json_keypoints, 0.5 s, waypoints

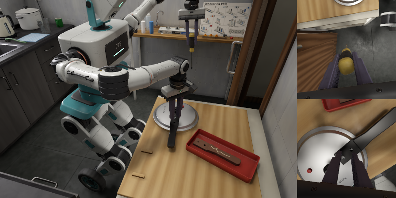R 457 -79 77, 0 0 -100, -63 -78 0, 25. L 433 288 294, 12 -8 -99, -99 -12 -11, 29. Base. Camera 619 -764 686, -32 74 -59, 93 38 -3
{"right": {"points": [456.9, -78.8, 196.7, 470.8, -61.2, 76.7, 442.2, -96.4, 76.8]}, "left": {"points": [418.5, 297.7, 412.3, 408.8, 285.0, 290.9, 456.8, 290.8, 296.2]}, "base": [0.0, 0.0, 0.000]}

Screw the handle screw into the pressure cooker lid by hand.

{"right": {"points": [454.9, -66.2, 195.3, 457.7, -47.3, 75.2, 451.0, -86.0, 75.4]}, "left": {"points": [418.5, 297.7, 412.7, 422.8, 286.7, 292.9, 442.8, 289.1, 295.1]}}
